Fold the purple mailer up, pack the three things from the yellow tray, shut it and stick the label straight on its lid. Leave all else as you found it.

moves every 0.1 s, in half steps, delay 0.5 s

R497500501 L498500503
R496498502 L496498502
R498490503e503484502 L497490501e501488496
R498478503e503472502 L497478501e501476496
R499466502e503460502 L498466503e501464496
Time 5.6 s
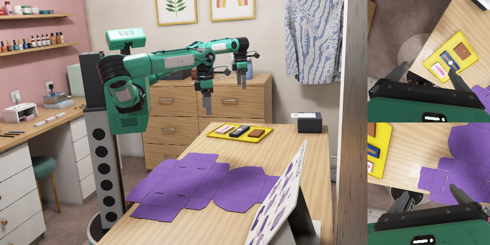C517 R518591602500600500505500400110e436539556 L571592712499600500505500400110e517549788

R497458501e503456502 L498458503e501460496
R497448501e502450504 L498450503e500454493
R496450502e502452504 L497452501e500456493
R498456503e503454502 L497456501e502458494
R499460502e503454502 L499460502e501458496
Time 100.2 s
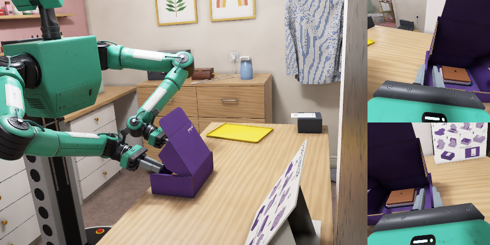C517 R470619529588534466466496406020e378566476 L490621580587534465462503407020e498552656

R499462417524504553513 L440456500507496532512e495494479
R512468433525504556500 L456452487506498523500
R542478446523502558521 L473450469504498515516
R572490455522502556500 L487452455e488458436
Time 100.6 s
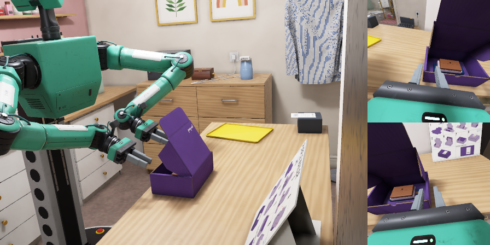C517 R462611524583547468466497406033e370556471 L474613585584543467462502407033e498552654

R594492458523502555514 L494450445501500503509e484422421
R599496459521502554500 L497450442e481404421
R598504478521500551500 L504450445501500503500
R599516508519500550500 L518448446503500507500e478384458
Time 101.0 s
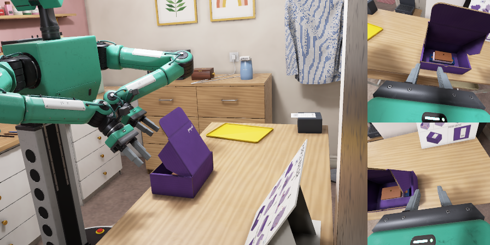C517 R464604509557579477464499407066e366535467 L463603582575559471464500407061e498550651

R595530539518500549500 L532454454503500509500e478386472
R591536562515500542500 L537456457503500509500e485426490
R581542576512500535500 L535468463502500511500e496474502
R566544584509500526500 L526480477
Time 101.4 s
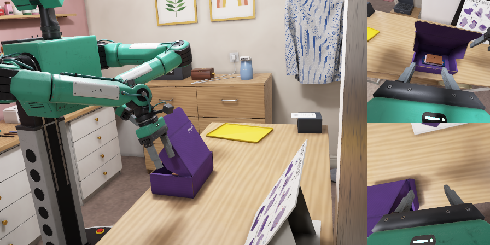C517 R484602501523597491464500407080e389528476 L461591570574560471464500407070e495534640

R548544589505500518500 L512492489501500503500
R533544586502502511500
R528540583502502508500
R523538579501500506500
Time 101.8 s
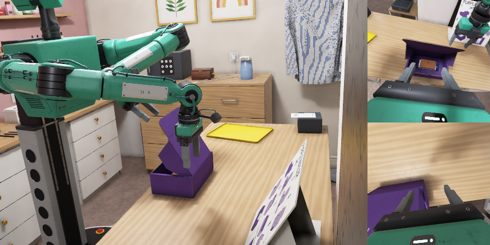C517 R503608512493600503464500407080e419536499 L468582561570566473464500407070e493518639

R518536580 L504504501
R511526554501500503500e510506524
R507514522
hold
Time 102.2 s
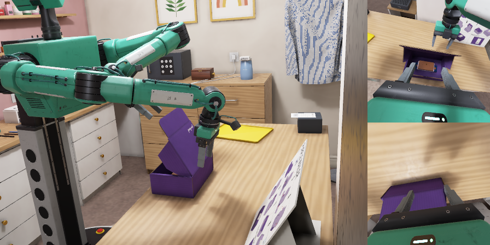C517 R511616530483598507464500407080e431545519 L469581559569567473464500407070e493517640

hold
hold
hold
R503504502 L503502502
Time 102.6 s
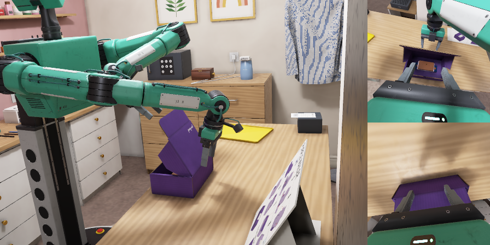C517 R513621542480598507464500407080e435548529 L469581559569567473464500407070e493518640

R503502502 L502500504
R503502502
hold
hold
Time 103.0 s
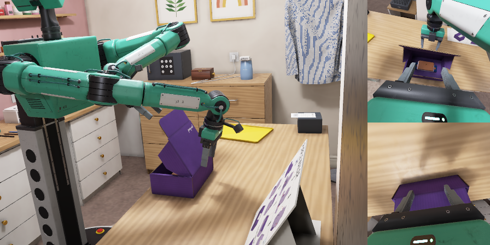C517 R513620542480598507464500407080e435548528 L469581559569567473464500407070e493517640

R502512501 L527492489505500513500
R499520504 L551480479509500526500
R498524506 L558480479509500526500
R497520505 L546492483506500519500e504492512
R493514503 L534504487505500511500
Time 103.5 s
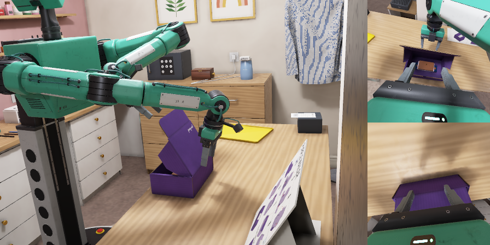C517 R513620542480598507464500407080e435548528 L469580560569567473464500407070e494517640

R492510504 L523512491
R495508504 L511522498
L503524502498500499500
R503506502500500500500 L494526505498500496500
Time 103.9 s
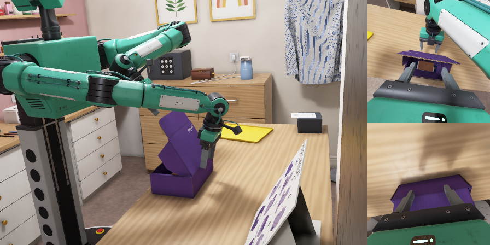C517 R512624543480598507464500407080e435550527 L478577556559578478464500407070e496517647

L491532506497500493500
L494536505497500493500
L497538505497500493500
L499540504497500493500
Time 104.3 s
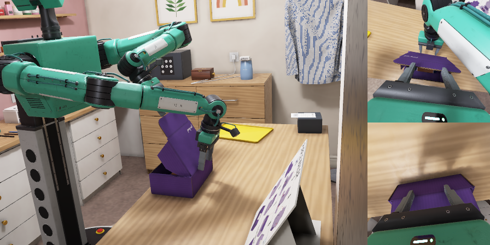C517 R510624543481598507464500407080e434549525 L481579554556580479464500407070e496518647

L499542504497500493500
L501542503496500492500e490510472
L499538504497500491500e490506472
L497534505497500491500
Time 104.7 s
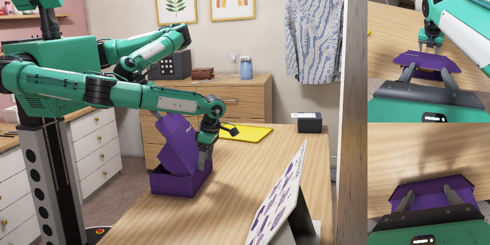C517 R510624543481598507463500407080e434550525 L477582556560576477464500407070e496520645

L493532507497500493500
L493534507498500496500
L493538507498500496500
L493540507
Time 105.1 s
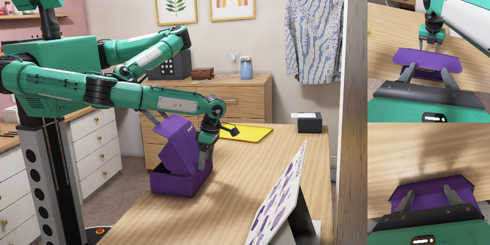C517 R510624543481598507464500407080e434550525 L475589557565571475464500407070e495522641

L490540508499500497500
L495528507
hold
hold
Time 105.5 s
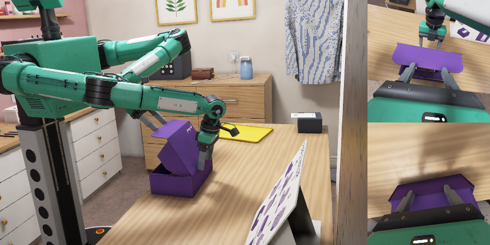C517 R510624543481598507464500407080e434550525 L472594558568569474464500407070e494526639

hold
R502502501 L506522502499500497500e490502479
R501498503 L509540501499500494500
R497492505 L511546498497500493500
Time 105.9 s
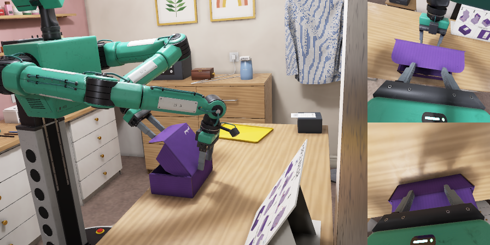C517 R510624543481598507464500407080e434550525 L470599559569567473464500407070e494530637

R491488506 L514544497497500491500
R483484507 L518540495495500487500
R477482509 L522538493494500484500
R475482512 L522536493494500484500e486516471
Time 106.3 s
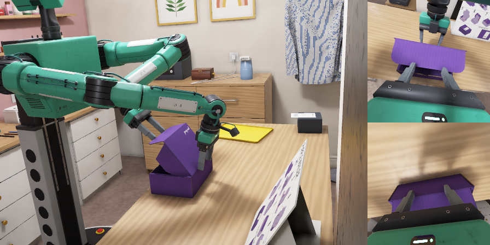C517 R510624544481598507464500407080e433549525 L470604559571565473464500407070e493531635

R475486512 L518536495495500487500
R479498510500500500500 L513536499495500489500
R484512509499500497500 L507538500497500493500
R487524508495498489500 L501538503
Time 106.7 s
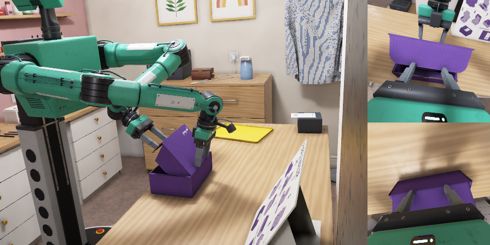C517 R506620545481598507464500407080e431546519 L473611558576558471464500407070e492537632

R490532508492498480500 L492534504e488518479
R492534504492500480500e476488461 L475518512
R495532504493500485500 L461498517
R499530502497500491500 L456486518
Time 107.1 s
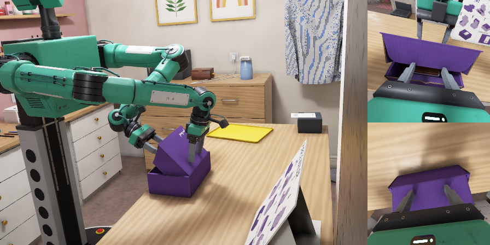C517 R501618547483598507464500407080e428543513 L475618557581550469464500407070e490542629

R501528503499498494500 L458482519
R502524501498498496500 L459474518
R504522501 L468474514e489488478
R504520501 L483484507e489492480
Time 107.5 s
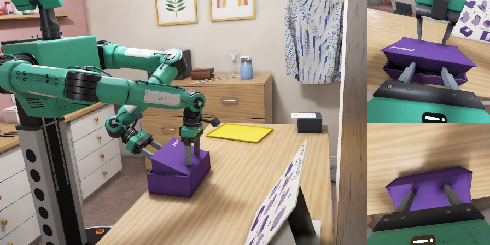C517 R499621548496600501464500407080e425541508 L469621559581550469465500407070e488545626

R504514501500500500500 Le491494484
R504490501 L504504501500500500500
R504460501
R504434501
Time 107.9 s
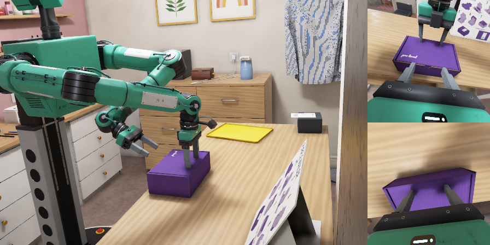C517 R499623548500600500464500407080e424542506 L460615563581550469464500407070e487545624

R502430501e488452482 Le494502491
R503458499 L502502501
hold
hold
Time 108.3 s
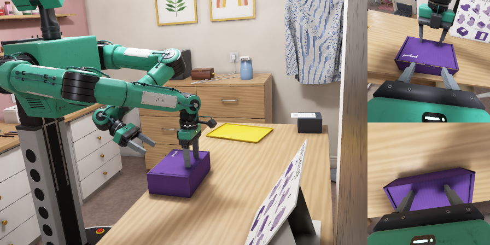C517 R499618548500600500464500407080e423540505 L460615563581550469464500407070e487544624

hold
hold
hold
hold
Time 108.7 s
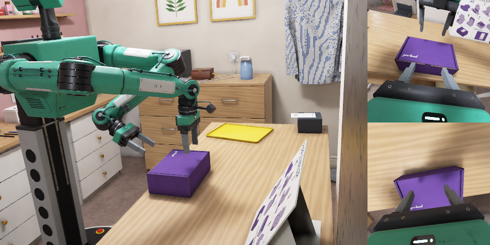C517 R499610548500600500464500407080e423534504 L459614563581550469464500407070e487545624

R501502498 L501504498
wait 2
R503504502
L503502502
B504503500
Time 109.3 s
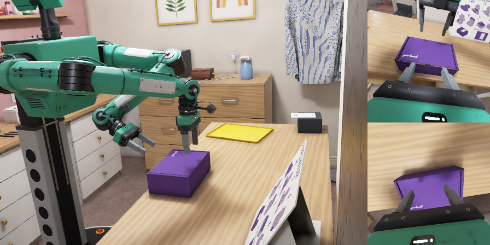C517 R499610548500600500464500407080e423534504 L459615563581550469464500407070e487545624

B513511500
B525520500
B533525500
B533526500
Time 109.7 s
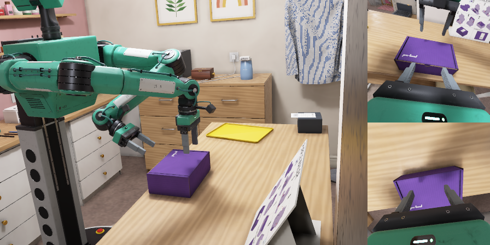C517 R499610548500600500464500407080e423534504 L459615563581550469464500407070e487545623

B524520499
hold
hold
hold
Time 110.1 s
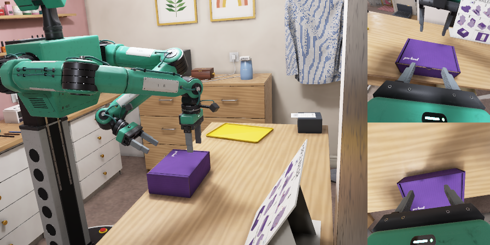C517 R507610549500600500464500407080e434534506 L467614564581550469464500407070e497545625

hold
hold
hold
hold
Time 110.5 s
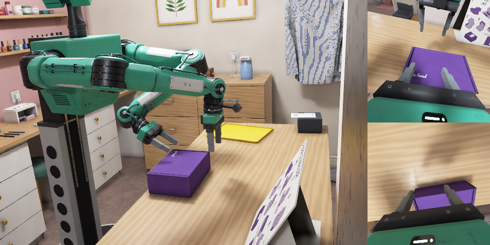C517 R519610551500600500464500407080e440533505 L479615566581550469464500407070e504545625

hold
hold
hold
R487498494500500500505 L553492536511504495494
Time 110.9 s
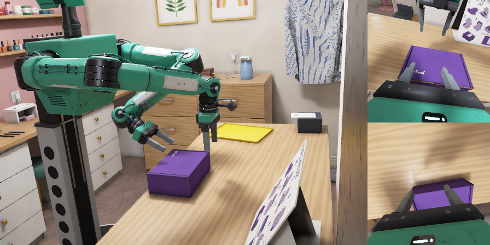C517 R518611551500600500464500407080e440534506 L478615566581550469464500407070e504545625

R473492486500500500510 L606484571522508489487e550426583
R467490484 L628480589526510487500e550408600
R466490486500500500515 L624482588527510485495e542412602
R467492484 L621484586526510487500e538448624
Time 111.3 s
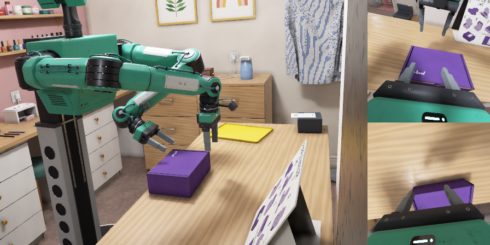C517 R517610551500600500464500407080e439533506 L478615566581550469464500407070e504545625

R471490482500500500504 L616486582526510487495e540488654
R473494486 L613490583526510487500e531516670
R475492487499500502505 L611492582526510487493e516532671
R475494490 L607494581526510487500e501538668
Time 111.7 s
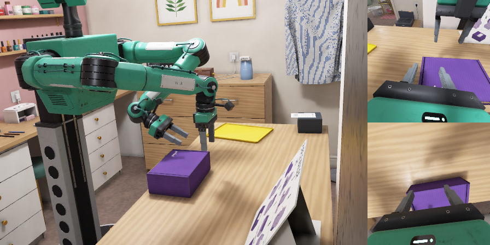C517 R512609548500600500464500407088e435532500 L499612579583548471459517410052e514529644

R478494490e495496494 L602494580525510485500e486542658
R482496490 L599494578525510485500e474542643
R484496491 L596496579525510485500e471522616
R489498495 L590500577524510487500e470506596
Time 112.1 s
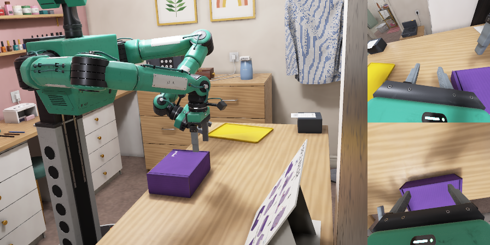C517 R507607544500600500464500407105e430529495 L524608597585545474455538419040e520531678

R493500495 L587498575522508486500e470502582
L583500574522508486500
L580504575525508485500e471506563
L577506575525510485500e472506554
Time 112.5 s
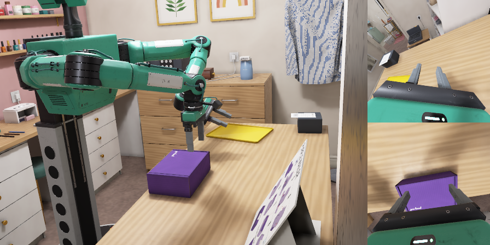C517 R503605542500600500464500407105e427528493 L546607614588542476455556431040e516538708

L575510574524510487500e478502538
L575512571524508487500e481506531
L572514569525508485500e481512531
L569518572525510485500e486512520
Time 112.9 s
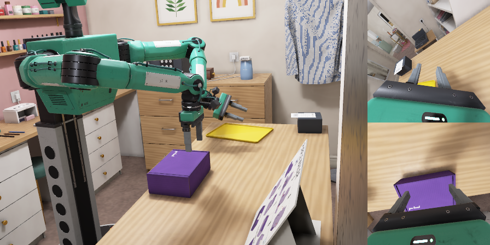C517 R502605542500600500464500407105e427528492 L567608632590536478457574447040e509539723

L568520571525510485500e491506513
L564520569524508487500e498500503
R496502499 L562526569525508488500
L558524567526510487500
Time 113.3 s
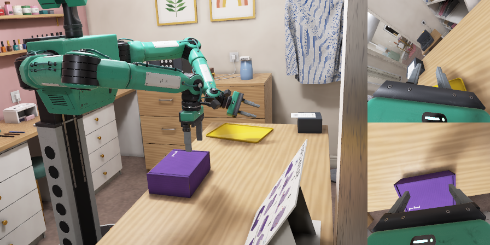C517 R502605542500600500464500407105e427528492 L582610646592532478461584462040e504541732

L555528567526510487500
L553530568526510487500e496528499
L547528562524508490500
L528520541516504494500
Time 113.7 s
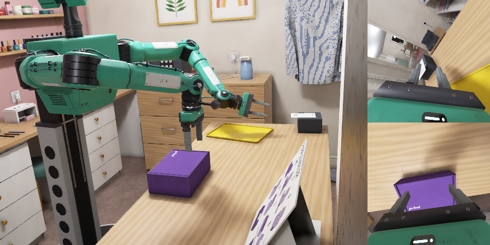C517 R502605542500600500464500407105e426528492 L596614661593527476468593481040e503542734

L508506513505502496500
hold
hold
hold
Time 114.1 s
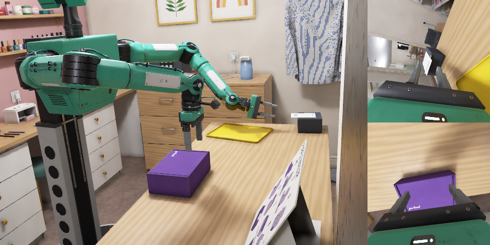C517 R502605542500600500464500407105e426528492 L609620675594523474476597501040e502547734

hold
R496500499 L497498498
R494498498 L495496497
R494498498
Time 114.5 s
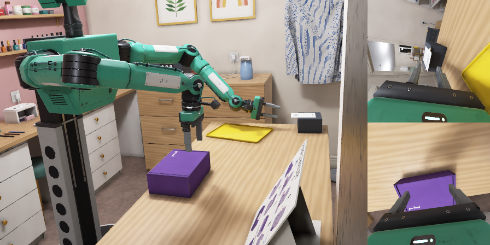C517 R502605542500600500464500407105e426528492 L611622678594522474478597506040e502548734

hold
hold
hold
L521508498
L544514499500500500493
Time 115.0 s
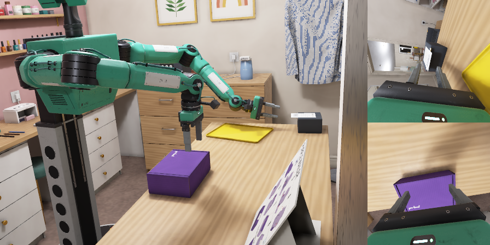C517 R501605542500600500464500407105e426528492 L611621678594522474478597506040e502548734

L554518496
L547514496500500500488
L541510494
L535506495500500500492e518514459
L530504492
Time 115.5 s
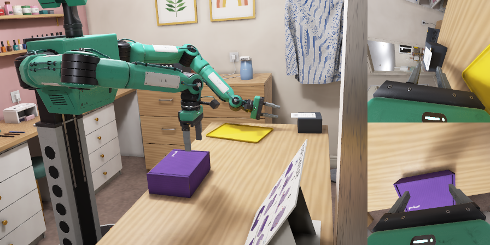C517 R501605542500600500464500407105e426528492 L614622678594522474479598506040e504550730

L526502491
hold
hold
L497498501
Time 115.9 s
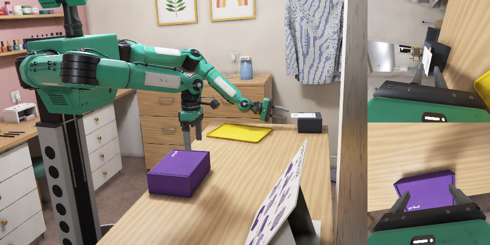C517 R501605542500600500464500407105e426528492 L624625677594522473478597506020e508554722

L497498501501500498480
hold
hold
hold
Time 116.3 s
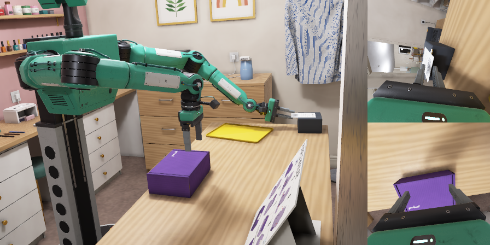C517 R501605542500600500464500407105e426528492 L629626676594523473478597506020e509556719

L496506499501500503500
hold
hold
L498490499500500500500
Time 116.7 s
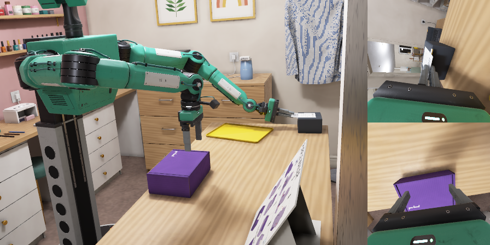C517 R501605542500600500464500407105e426528492 L629625676594522473479598506000e509556719

L501476498
L505460496498500496500
L511454495499500494500
L513458492499500494500
L516458494499500494500e507484490
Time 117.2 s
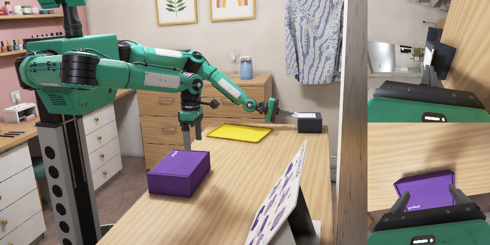C517 R501605542500600500464500407105e426528492 L629625676594522473479598506000e509556719

L519454494499500494500
L523450491497500493500
L521448490
L517446493499500497500
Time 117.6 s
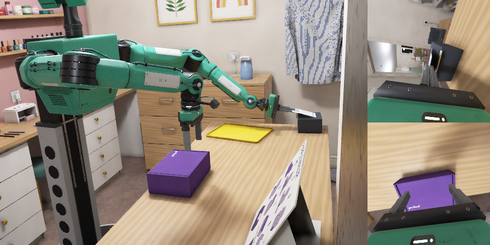C517 R501605542500600500464500407105e426528492 L631618675594519473481598505000e509553720

L508454496
L497468493
L476486489
L458496480e493478517
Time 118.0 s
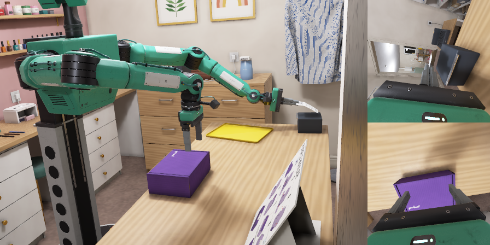C517 R501605542500600500464500407105e426528492 L636608674595515473485599504000e510550719

L438502474499502497500e491480523
L420500464
L403502457500502500500
L392502449
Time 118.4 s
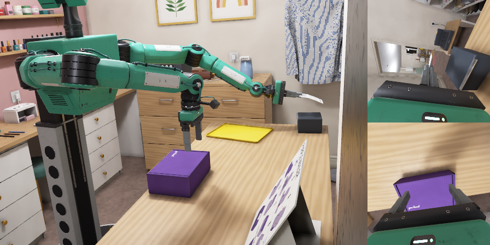C517 R501605542500600500464500407105e426528492 L637600673595515473486599504000e510546721

L377504442500504500500e482484529
L369504436e488486521
L359504429e492496512
R497504498 L351506424500504500500e495506507
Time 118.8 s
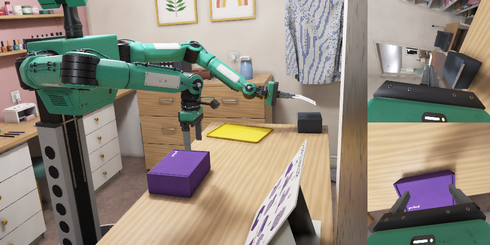C517 R501605542499600500464500407105e426528492 L624600667595514472487599504000e506542728

L349502420e505506493
L342508415500504500500e517516473
L338504407501504498500e527522453
L338506407e537530433
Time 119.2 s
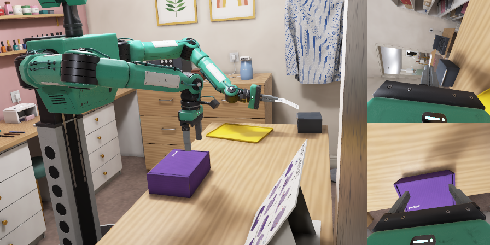C517 R501605542499600500464500407105e426528492 L594601652595514471486599504000e503540734

L340508404498504499500e543540410
L344506402498504499500e543550391
L346508399e540564368
L354506399501502498500e525584362
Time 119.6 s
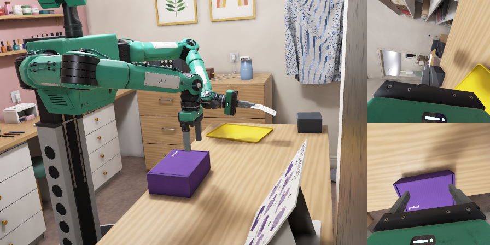C517 R501605542500600500464500407105e426528492 L566602638594515469486599504000e505542730

R498502499 L362508397e506604368
L371508399498504499500e476628384
L384508400e452640404
L396508404e434640413
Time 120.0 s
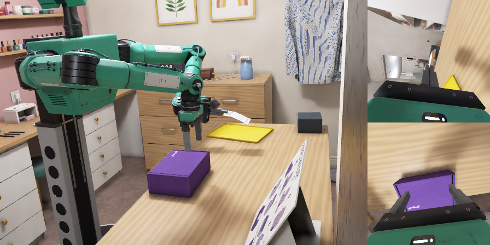C517 R501605541500600500464500407105e426528492 L533603618593514467487599505000e514553708

L412508405e425626419
L427508406498502499500e419608424
L444508408e418590436
L455510411e415580444
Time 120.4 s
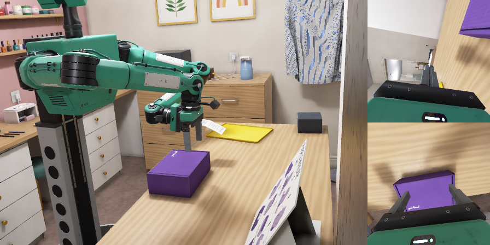C517 R501605541500600500464500407105e426528492 L505604597593514465487599505000e510579683

L464512415e410572450
L466516416e404566453
L466518418e406554452
L470518424e429532448
